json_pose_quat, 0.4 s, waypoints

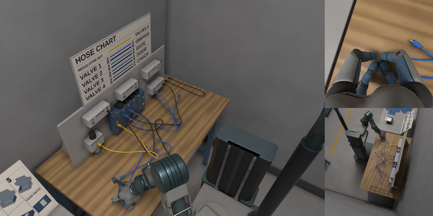R 145 -410 23, 13 -48 -87, -85 40 -35, 21, tips 0 -20 157, 20 0 157, 0 19 157, -19 0 157. Base. Camera 506 41 1146, -61 -39 -69, -54 84 1
{"arm": {"position": [0.145, -0.410, 0.023], "rotation": [0.066, 0.488, -0.834, 0.249], "gripper": 0.021, "thumb": [0.000, -0.020, 0.157], "index": [0.020, 0.000, 0.157], "middle": [0.000, 0.019, 0.157], "ring": [-0.019, 0.000, 0.157]}, "base": [0.000, 0.000, 0.000]}

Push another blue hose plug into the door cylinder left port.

{"arm": {"position": [0.199, -0.363, 0.022], "rotation": [0.033, 0.588, -0.767, 0.256], "gripper": 0.024, "middle": [0.000, 0.022, 0.159], "ring": [-0.022, 0.000, 0.159]}}
